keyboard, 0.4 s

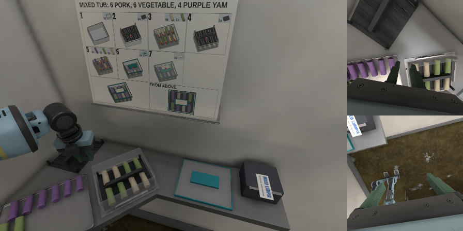R 410 364 62, 0 100 0, 97 0 -24, 110. L -334 481 406, 0 99 11, 99 -2 15, 28. Base. Head 14 35. Camera 1387, 0 57 82, 100 0 0

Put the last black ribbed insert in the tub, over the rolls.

L> a69 f3 w65 i4 e11
